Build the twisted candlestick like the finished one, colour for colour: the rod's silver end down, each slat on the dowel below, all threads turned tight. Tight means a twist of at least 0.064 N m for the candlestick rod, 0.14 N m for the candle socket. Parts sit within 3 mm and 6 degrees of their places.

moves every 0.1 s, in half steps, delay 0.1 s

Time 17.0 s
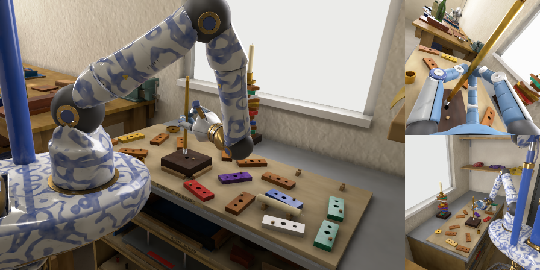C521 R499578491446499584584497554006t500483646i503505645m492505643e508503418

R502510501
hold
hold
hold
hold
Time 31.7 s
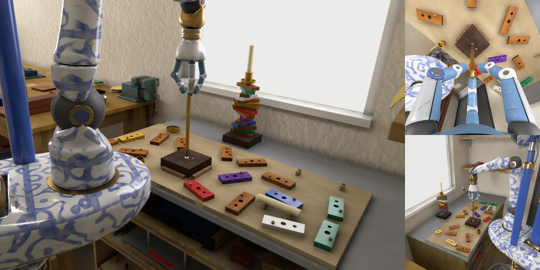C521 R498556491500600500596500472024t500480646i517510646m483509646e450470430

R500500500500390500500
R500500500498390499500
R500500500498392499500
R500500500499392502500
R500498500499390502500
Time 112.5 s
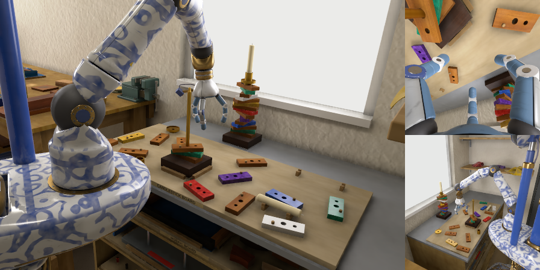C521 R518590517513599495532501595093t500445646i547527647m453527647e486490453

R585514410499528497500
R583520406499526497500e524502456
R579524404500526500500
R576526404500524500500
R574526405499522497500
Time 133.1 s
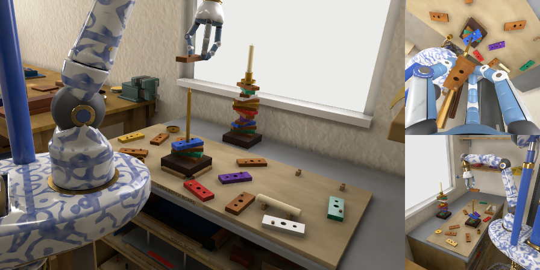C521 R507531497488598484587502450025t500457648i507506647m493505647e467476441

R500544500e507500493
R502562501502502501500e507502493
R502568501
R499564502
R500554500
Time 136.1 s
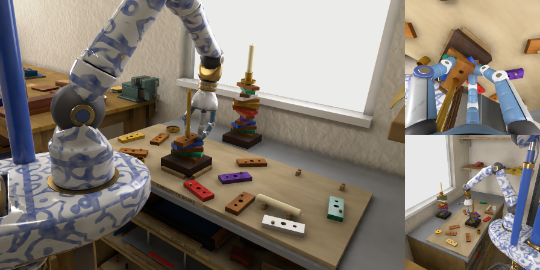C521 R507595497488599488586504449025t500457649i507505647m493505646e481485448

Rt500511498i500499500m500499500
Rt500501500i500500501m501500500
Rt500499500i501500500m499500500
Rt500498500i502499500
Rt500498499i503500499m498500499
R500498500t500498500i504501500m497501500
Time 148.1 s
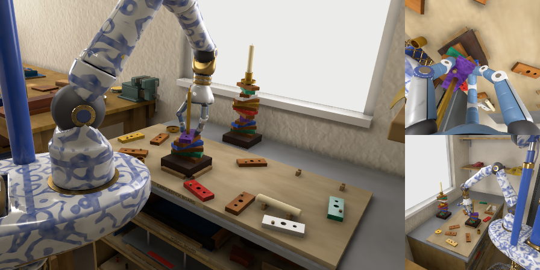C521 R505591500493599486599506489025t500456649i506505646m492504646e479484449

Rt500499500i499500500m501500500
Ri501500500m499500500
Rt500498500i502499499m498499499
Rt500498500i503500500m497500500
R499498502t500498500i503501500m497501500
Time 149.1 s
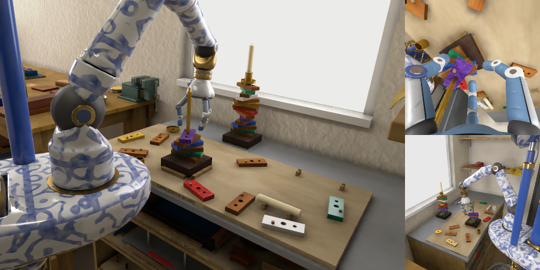C521 R505587505493599485599505489070t500442647i530518647m469518647e480485450

R505516596499484497500t500493500
R492540600500482496500t500499500
R480554594502484494500t500503500
R470560590502486494500t500505500m499501500
R467560588502488497500t500505500
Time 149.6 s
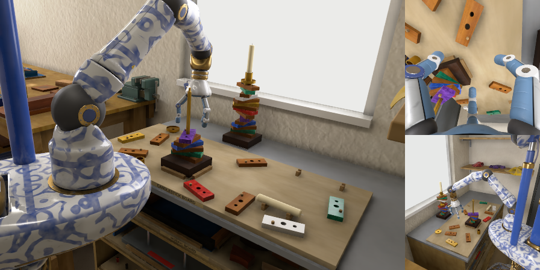C521 R503596532499599484600502504098t500436647i546527647m454526647e484501471

R471554579502490497500t500505500
R475546565502490497500t500504500
R482532546t500504500
R489520528502496497500t500505500
R494508513t500505500
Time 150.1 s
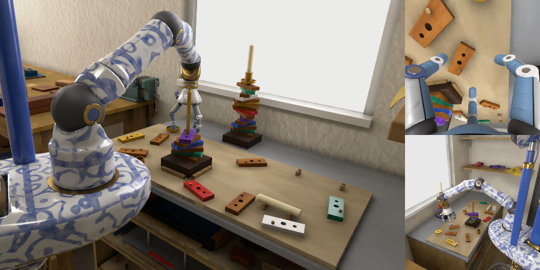C521 R497607547502599484599500511094t500443647i546527647m454527647e481514484

R498502503
R500500500502500501500
hold
Rt500498500i491495500m509495500
Ri490494501m510494501
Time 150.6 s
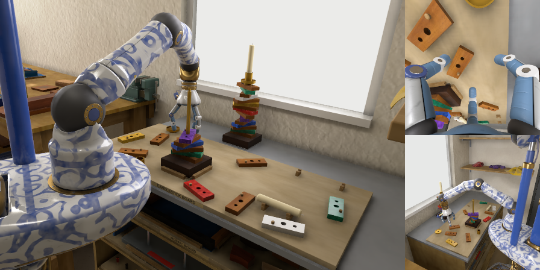C521 R497607548502599485599500511091t500446647i546527647m454527647e481514484

Ri494497503m506496503
Ri494497503m506496503
Ri494497503m506496503
Ri492495502m508495502
Ri491495501m510495500
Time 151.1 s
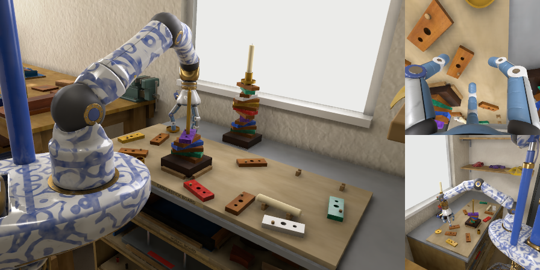C521 R497607548502599485599500511075t500444647i535521650m465520651e481514484

Ri490494500m511494499
Ri489493499m512493499
Ri489493498m511494498
Ri489494498m511494498
Ri489494497m511494497
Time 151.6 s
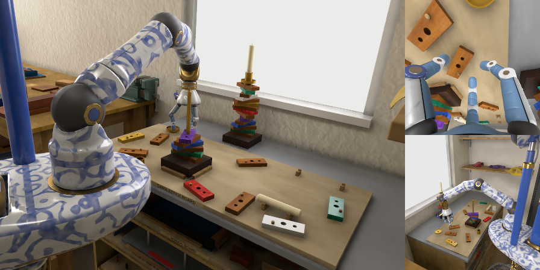C521 R497607548502599485599500511052t500444647i521511650m481511650e481514484

Ri489494497m509494497
Ri493496498m506496498
R500508500
R501520498
R501536498
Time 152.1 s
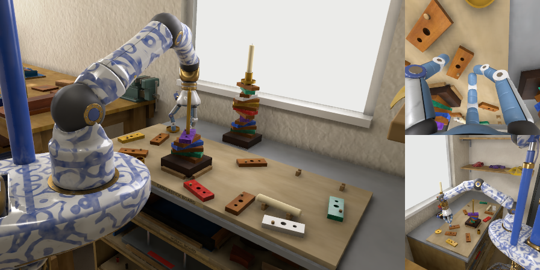C521 R497608548502599485599500511035t500444647i509505647m491505646e481514484

R499546497e513524506
R500540500e511522505
R500528500502502501500
R500514500
R501504498500500500500
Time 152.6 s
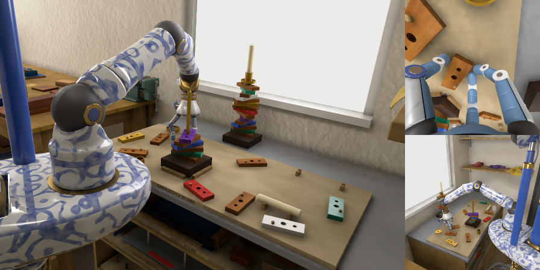C521 R496617548501599485599500510035t500444647i509505647m491505646e483519485

hold
hold
Rt500513500i498499500m502499500
Rt500520500
Rt500519500
Rt500518499
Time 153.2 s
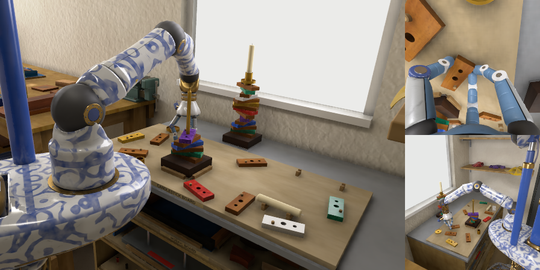C521 R497618548501599485599500510027t500456648i508507647m492506647e483519486

Rt500521497i498495498m501497499
Ri497491497m502493498
Ri496486495m502489497
Ri495483494m503485496
Ri493482492m505484494
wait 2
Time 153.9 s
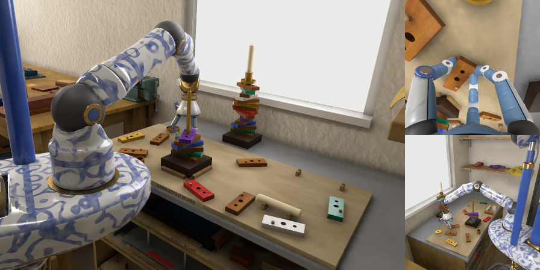C521 R497617548501599485599500510025t500459649i508507648m493507648e483519485

R498488499
R499472497
R504444493
R509420487500498500500
R516400475500496500500
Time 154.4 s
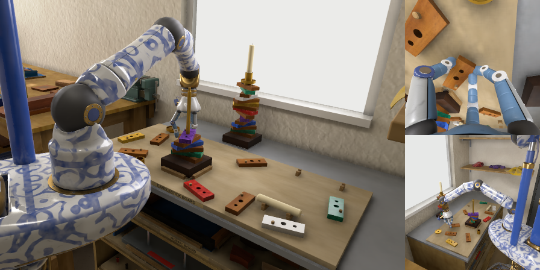C521 R497611547501599485599500511025t500457649i507506647m493505647e482515484

R521392464497494501500
R524388459497494501500
R526388460497492501500
R524386459497492501500e497454453
R523388458497492501500
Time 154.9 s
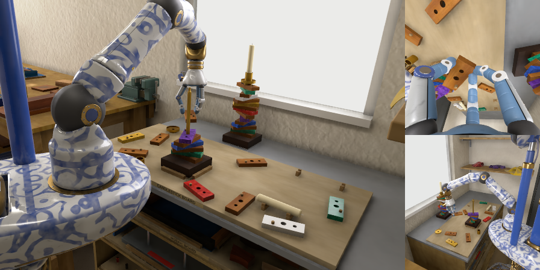C521 R503583538502599485599500516025t500457649i507506647m493505647e481500472

R520388454497492501500
R514390449497490501500
R506394439497490501500
R497398431497490501500
R487406425497492501500
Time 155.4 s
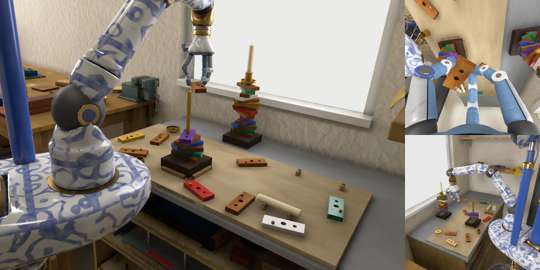C521 R507554525504599484597500524025t500457649i507506647m493505647e477487459

R479414422497492501500
R474426426497494501500
R472440432497496501500
R479460451
R486478470499498502500
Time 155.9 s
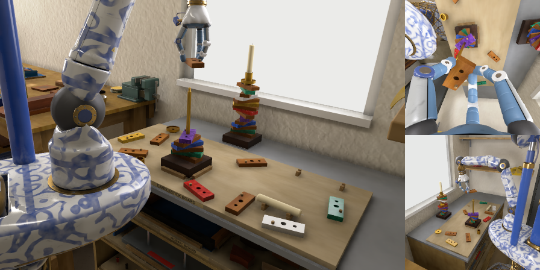C521 R502532506505599484595500531025t500457649i507506647m493505647e464476442

R495490485
hold
hold
hold
R500510500
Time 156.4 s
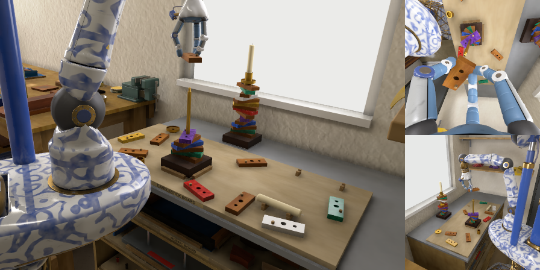C521 R500529502504598483595501532025t500457649i507506647m493505647e461474439

R499524502497500501500
R499546502496500502500
R501566503496500502500
R501572503
R499566502499500502500
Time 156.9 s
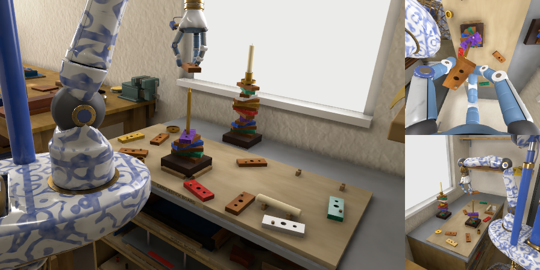C521 R500541502503598481595503531025t500457649i507506647m493505647e463475441

R500558500
R501548498
R500532500
R500518500
hold
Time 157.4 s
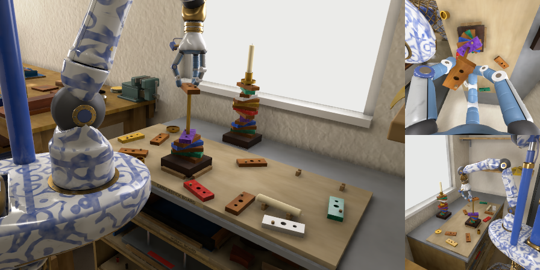C521 R500553502503598480595504532025t500457649i507506647m493505647e465476442

hold
hold
R500508500502500501500
R501518498506498502500
R499532497e509502494
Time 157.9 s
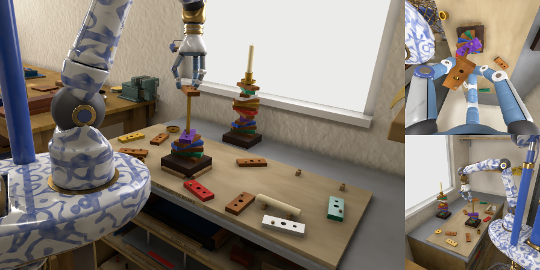C521 R500555502502598481595504532025t500457649i507506647m493505647e465475441

R498548499
R502564501502500501500
R502574501
R501576498504502500500
R500574500
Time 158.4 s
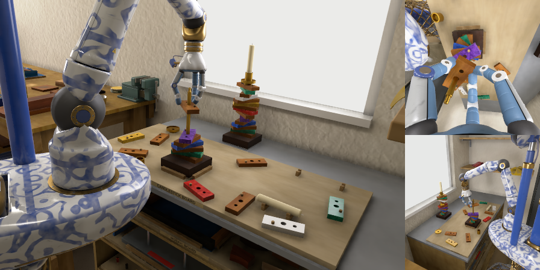C521 R500569502501599483595504532025t500457649i507505647m493505647e469477443

R498564499
R500550500
R500532500
R500518500
R500514500
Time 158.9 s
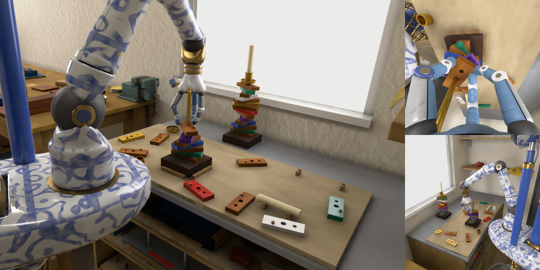C521 R500584502501599485595504532025t500457649i507505647m493505647e474480446

R500512500498500499500
R500510500496502500500
R500508500
R502504501498502499500
hold
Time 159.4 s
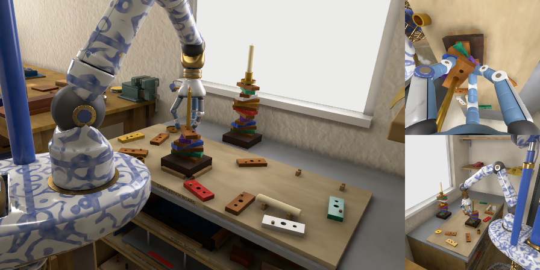C521 R500588502501599483595504531025t500457649i507505647m493505647e475482448

hold
Rt500515497i500499500m500499500
Rt500505499m500499500
Rt500499500i501500500m499500500
Rt500498500
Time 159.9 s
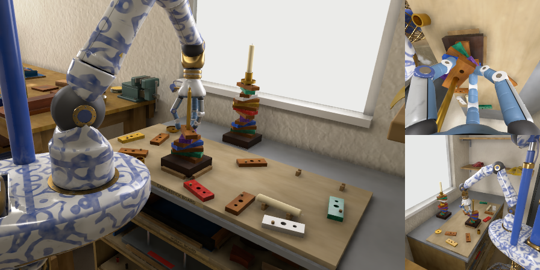C521 R500588502502598483595504530026t500457649i507508647m492507648e475482449

Rt500498500i502499499m498499499
R500498500t500498500i503500500m497500500
R497488505t500496500i508503500m493503500
R496478517t500492498i517508500m483509499
R499472538500502500500t500490498i524513500m476513500
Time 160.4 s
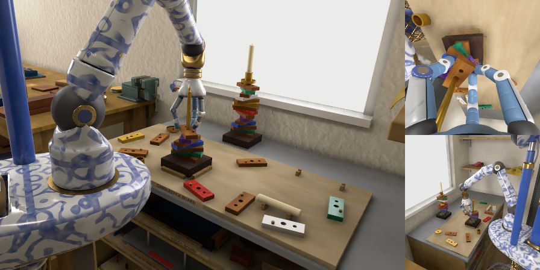C521 R500587502502598483595504530033t500453649i510507647m489507647e475482449

R510470561501504498500t500488498i526514500m474515500
R541486577502512497500t500486499i523513500m477513500
R572504580505518496500i516509500m484509500
R594514573506524494500t500495500
R601518558507530490500t500501500
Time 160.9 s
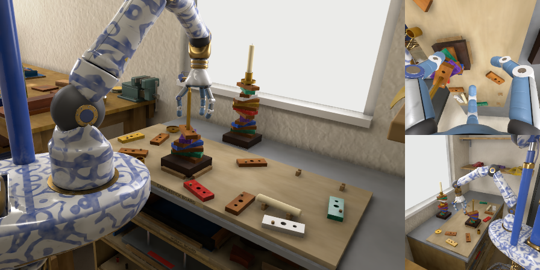C521 R508582519502599484597502522093t500435647i542525647m457525647e480489458

R603520517509536487500t500503500i502501499e540544519
R604522472507540485500t500505500e535520490
R593520429507538485500t500505500m500500499
R574520407506536487500t500505500
R554518394503534488500t500504500
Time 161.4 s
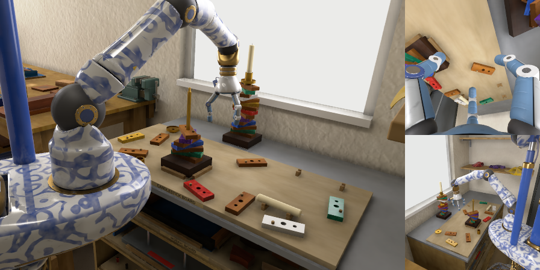C521 R534588519507599488599492490097t500438647i547527646m454527647e490498461

R539518385501534487500t500504500
R521520383501534487500t500504500
R502518382500534488500t500504500
R487518384500534488500
R472518384500534488500
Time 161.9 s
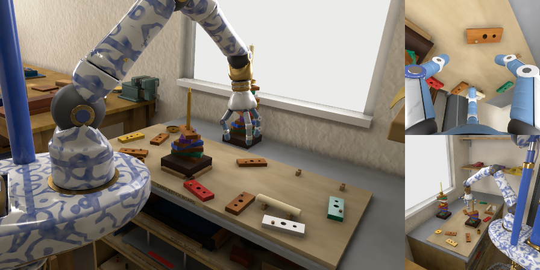C521 R543593489514598487589482459093t500444647i547527646m454527646e486488448

R456518391498532489500
R445518393497532491500
R435518401495528492500e455472471
R427518407496524495500
R428516420496520495500
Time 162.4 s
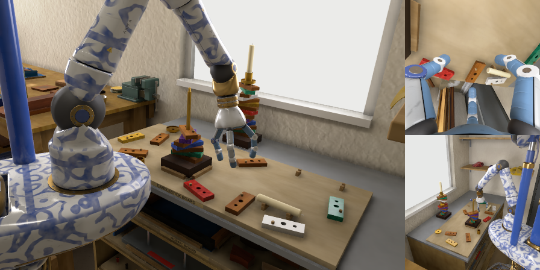C521 R530599457520596481570472434092t500446647i547527646m454527646e471477437

R434514436498516496500
R452510457497510498500
R470506473
R486502489499502502500
hold
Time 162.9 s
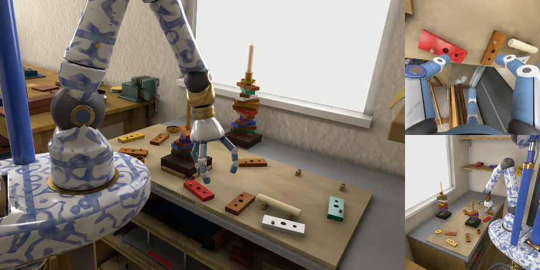C521 R517601444520595477562469428092t500446647i547527646m454527646e465474435

R500500500
hold
Rt500498500i491494500m509495500
Ri491494502m509495502
Ri494497503m506497503
